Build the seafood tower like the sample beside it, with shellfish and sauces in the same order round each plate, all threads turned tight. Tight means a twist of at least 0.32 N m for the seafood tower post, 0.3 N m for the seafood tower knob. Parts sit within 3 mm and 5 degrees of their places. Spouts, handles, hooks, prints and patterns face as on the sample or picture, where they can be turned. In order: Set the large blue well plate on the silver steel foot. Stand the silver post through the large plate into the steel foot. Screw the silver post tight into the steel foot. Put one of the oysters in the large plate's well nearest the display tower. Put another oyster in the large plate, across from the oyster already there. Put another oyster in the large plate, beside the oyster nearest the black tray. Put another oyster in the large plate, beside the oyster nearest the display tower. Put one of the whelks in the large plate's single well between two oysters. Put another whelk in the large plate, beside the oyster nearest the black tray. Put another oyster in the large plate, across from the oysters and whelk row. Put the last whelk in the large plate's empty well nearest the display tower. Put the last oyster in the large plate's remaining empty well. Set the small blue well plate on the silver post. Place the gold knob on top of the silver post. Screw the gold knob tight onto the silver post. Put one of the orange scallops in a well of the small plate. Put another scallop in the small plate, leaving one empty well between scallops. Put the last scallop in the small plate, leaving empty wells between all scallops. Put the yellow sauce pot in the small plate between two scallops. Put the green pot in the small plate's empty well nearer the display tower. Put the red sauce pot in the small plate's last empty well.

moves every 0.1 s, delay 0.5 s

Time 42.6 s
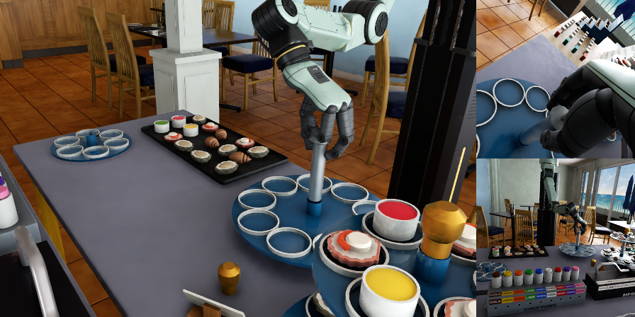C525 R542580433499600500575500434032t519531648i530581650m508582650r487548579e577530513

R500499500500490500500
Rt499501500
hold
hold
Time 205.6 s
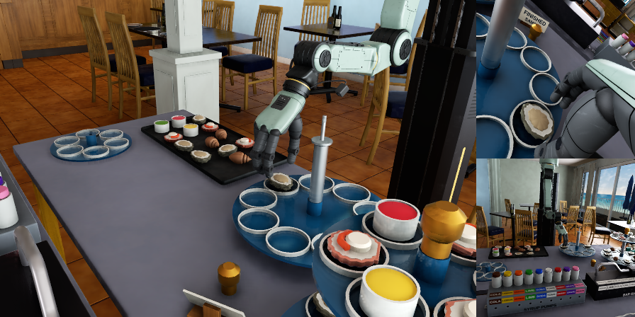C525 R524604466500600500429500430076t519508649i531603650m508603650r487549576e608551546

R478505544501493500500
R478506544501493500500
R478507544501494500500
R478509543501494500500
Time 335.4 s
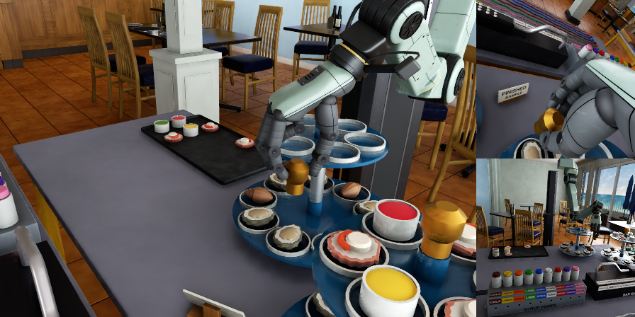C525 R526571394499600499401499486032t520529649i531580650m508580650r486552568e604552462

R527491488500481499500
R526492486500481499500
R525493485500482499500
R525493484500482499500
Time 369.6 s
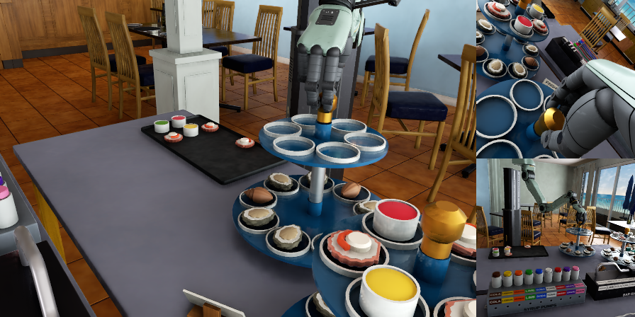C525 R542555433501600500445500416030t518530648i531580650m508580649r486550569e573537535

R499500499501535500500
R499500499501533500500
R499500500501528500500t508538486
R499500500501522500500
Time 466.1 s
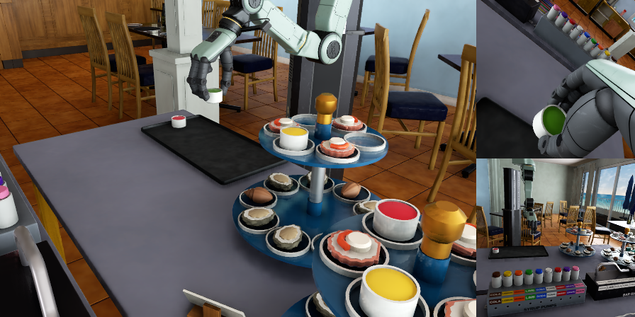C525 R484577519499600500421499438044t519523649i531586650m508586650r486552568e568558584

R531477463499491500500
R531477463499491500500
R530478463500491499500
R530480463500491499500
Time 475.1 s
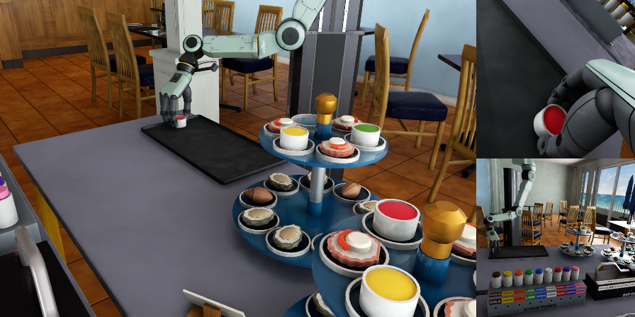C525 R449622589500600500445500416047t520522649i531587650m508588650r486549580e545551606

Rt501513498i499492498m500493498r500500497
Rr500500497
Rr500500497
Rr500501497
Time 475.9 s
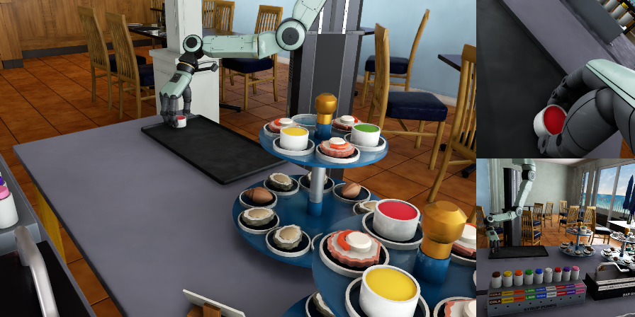C525 R449623589500600500445500416043t520523649i531585650m508586650r486549574e545551606

R507480490500502500500
R513477481500504500500r500501498
R519476471500506500500
R523476464500507500500
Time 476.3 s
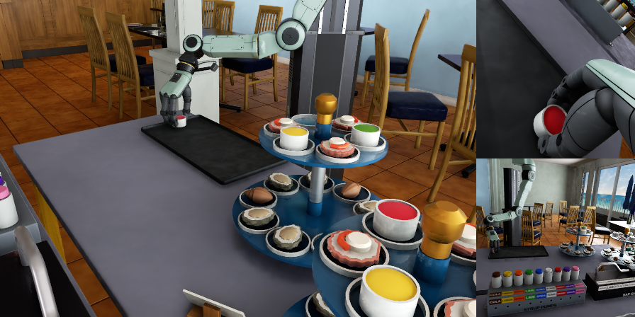C525 R449622589500600500445500416043t520523649i531585650m508586650r486550570e545551606

R526477461500507500500
R527478461499508500500
R526480460499508500500
R526480460500508499500
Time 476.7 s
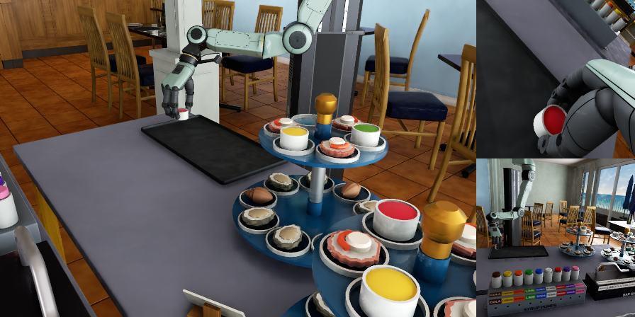C525 R452613584500600500441500419043t520523649i531585650m508586650r486551568e551554604

R526479460500508499500
R526479460499508500500
R527479460499508500500
R527479460499508500500
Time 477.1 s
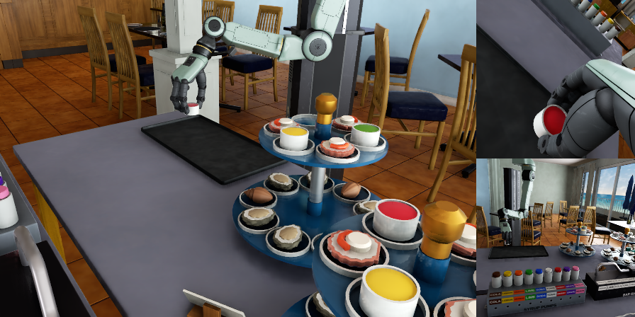C525 R464603566499600500432499427043t520523649i531585650m508586650r486551567e565558598

R526479460499508499500
R526480460500508499500
R526479459500508500500
R526479459499508500500
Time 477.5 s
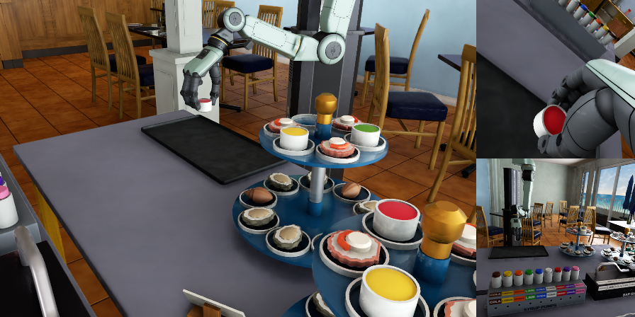C525 R476593548499600500423500436043t520523649i531585650m508586650r486551567e574560595

R526479460499508499500
R526480460500507499500
R527480459500507499500
R527481459499508499500
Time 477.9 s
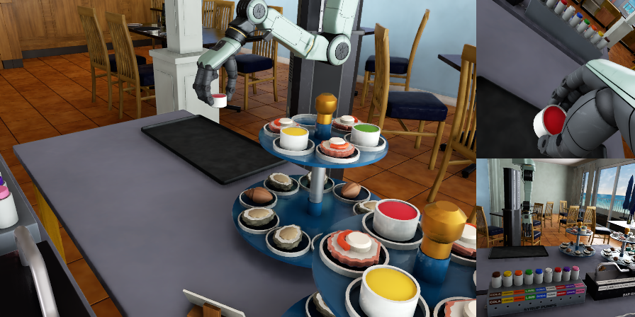C525 R488584530499600501415500447043t520523649i531585650m509586650r486551567e578560593

R527482459499508500500
R527482459500508500500
R527484458500508499500
R527485458500508499500
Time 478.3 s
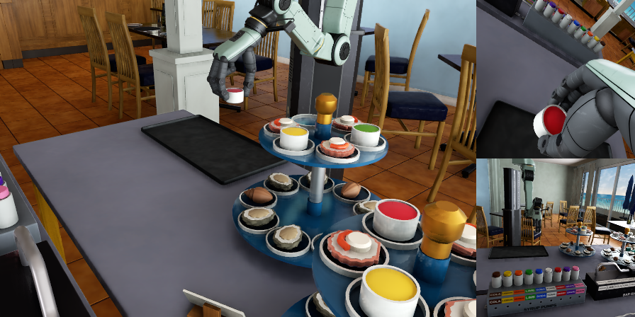C525 R498576514499600500410499457043t520523649i531585650m509586650r486551567e576560586

R528487458500508500500
R528489457500508500500
R529493457500509499500
R528496457500509499500
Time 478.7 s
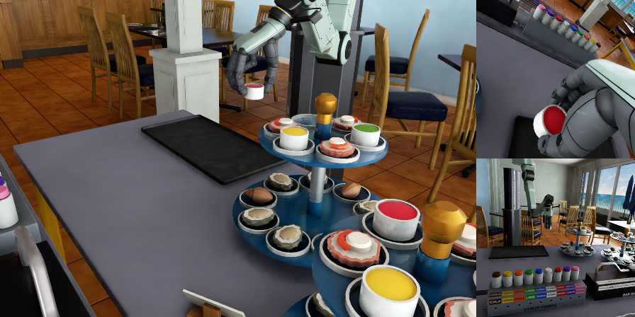C525 R512567493499600500404499470043t520523649i531585650m509586650r486551567e574557573

R527499458499508500500
R525502462499507500500
R520507471500505500500
R513510480499504499500
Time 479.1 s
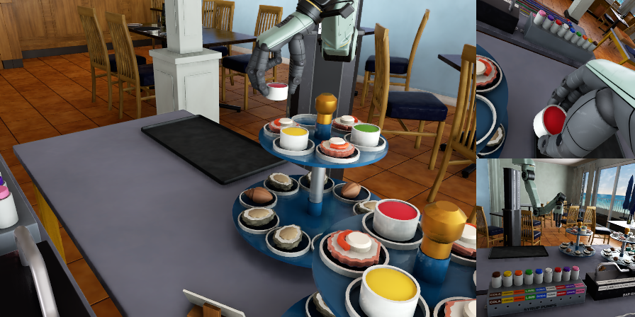C525 R524562474499600500401499483043t520523649i531585650m509586650r486551567e575550556

R506512490499502499500
R501511498
R500506501i500493499m499494499
R500502501
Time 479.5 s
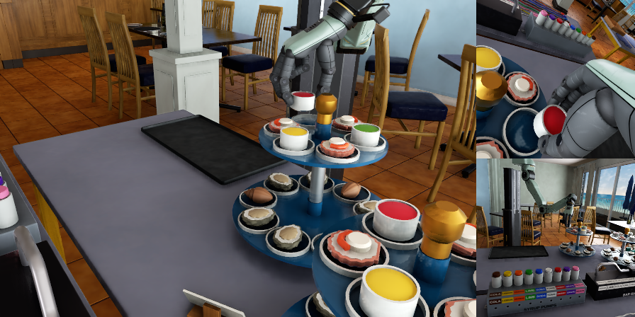C525 R536562456499600500400499496043t520523649i531585650m509586650r486551567e579542540

hold
hold
R500501500t501510498i499495499m500495498
Rt500503500i500498500m500498500
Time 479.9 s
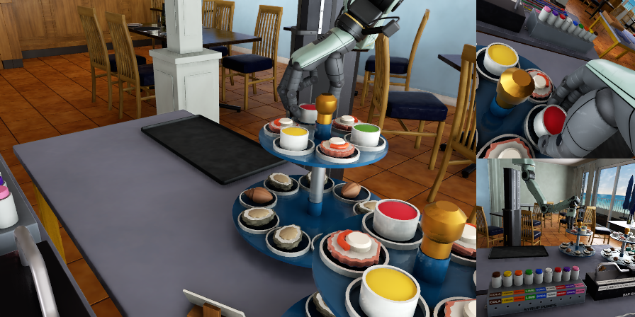C525 R538567452500600500400500499043t520523649i531585650m508586650r486551567e580539537

R500501501t500499500i500501500m500501500
hold
Ri500501500m500501500
R500498500t500499500i500501500m500501500
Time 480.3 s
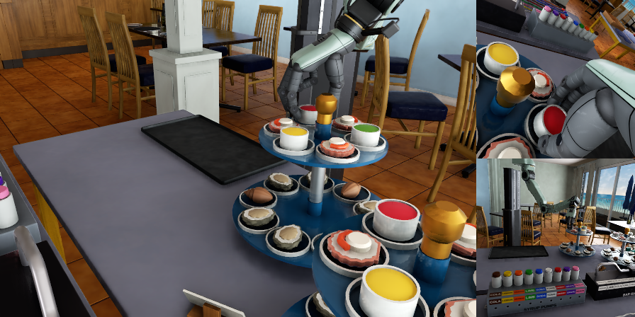C525 R538568453500600500400500498043t520523649i532585650m508586650r486551567e580540537

R500493500t500497500i500503500m500503500
R500486501t500494500i500508500m500507500r500499504
R498479506500498500500t500492500i499510500m500510500r500499506
R495476513500496500500t500491500i499511500m500511500r500499506
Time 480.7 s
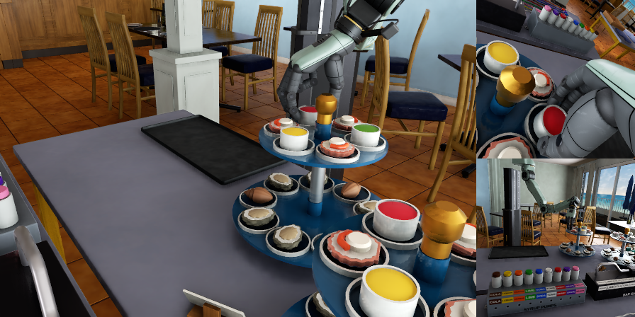C525 R538568453500600500400500498047t520521649i532587650m508587650r486551567e580540538

R490478524500493500500t500490500i499511500m500511500r500499507
R487481534500489500500t500489500i500511500m500511500r500499506
R484484541500486500500t500489500i500511500m500511500r500499505
R484487543501486500500t500489499i500511499m500511499r500499503
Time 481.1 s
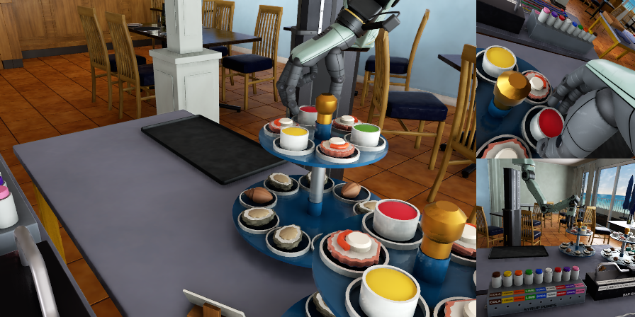C525 R538564453500600500400500498056t520517649i532592650m508592650r486551569e580539537

R486491538501488500500t500489499i500511499m500511499
R489494531501490500500t500489499i500507500m500511499
R492497522501493500500t500491499i500510499m500511500
R494498513500496500500m500507500
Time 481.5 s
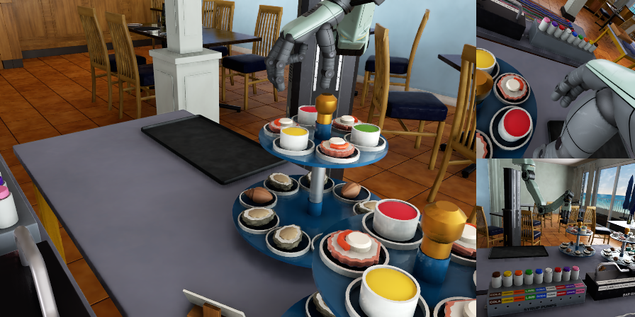C525 R534554465500600499401500484082t519505649i531606651m508607651r486549577e578544543

R497499506
Rt500499500
hold
hold
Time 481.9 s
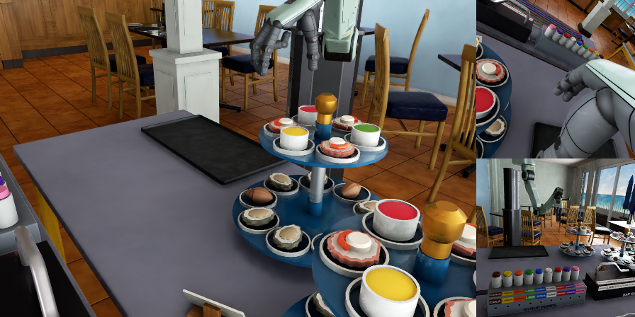C525 R528550481500600499406500467110t519490648i531619650m508621650r486548580e575550555

hold
hold
hold
hold
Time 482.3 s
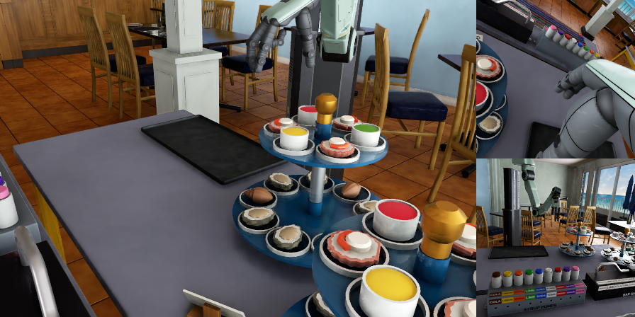C525 R527550484500600499407500464115t519487647i531625649m508626650r486548580e575551558

hold
hold
hold
hold
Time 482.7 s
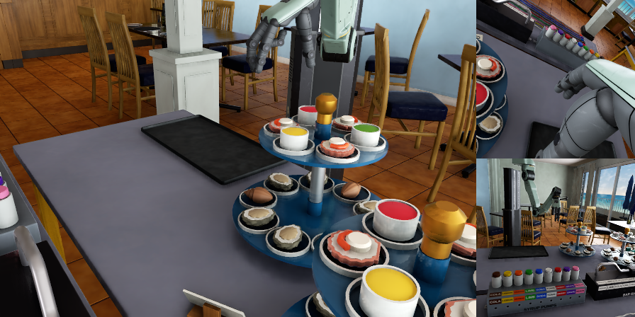C525 R527550483500600499406500465115t519487647i531625649m508626650r486548580e575551558

hold
hold
hold
hold
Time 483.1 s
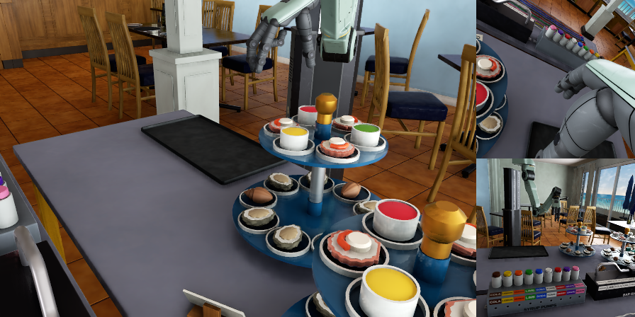C525 R527550483500600499406500465115t519487647i531625649m508626650r486548580e575551558

done
